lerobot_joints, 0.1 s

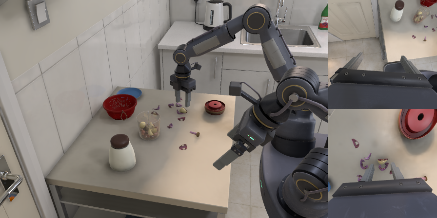R joints -14 34 -26 86 -7 60 120, 515 -271 934, 0 0 -100, -83 55 0, 48. L joints -35 -35 -15 116 -31 72 6, 310 283 1151, 53 -12 -84, -21 -98 0, 110. Torso joints 484. Base. Camera 315 846 1610, 21 -82 -53, -97 -23 -3
{"right_j1.pos": -14.5, "right_j2.pos": 34.3, "right_j3.pos": -25.8, "right_j4.pos": 86.2, "right_j5.pos": -6.7, "right_j6.pos": 60.0, "right_j7.pos": 119.7, "right_grip.pos": 44, "left_j1.pos": -34.7, "left_j2.pos": -34.7, "left_j3.pos": -14.6, "left_j4.pos": 115.8, "left_j5.pos": -30.6, "left_j6.pos": 71.8, "left_j7.pos": 5.6, "left_grip.pos": 100, "t1.pos": 484.0, "forward.pos": 0.0, "left.pos": 0.0, "turn_left.pos": 0.0}

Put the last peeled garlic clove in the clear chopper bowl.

{"right_j1.pos": -13.9, "right_j2.pos": 33.4, "right_j3.pos": -24.4, "right_j4.pos": 88.5, "right_j5.pos": -8.5, "right_j6.pos": 56.8, "right_j7.pos": 113.6, "right_grip.pos": 41, "left_j1.pos": -34.7, "left_j2.pos": -34.7, "left_j3.pos": -14.6, "left_j4.pos": 115.8, "left_j5.pos": -30.6, "left_j6.pos": 71.7, "left_j7.pos": 5.6, "left_grip.pos": 100, "t1.pos": 483.9, "forward.pos": 0.0, "left.pos": 0.0, "turn_left.pos": 0.0}
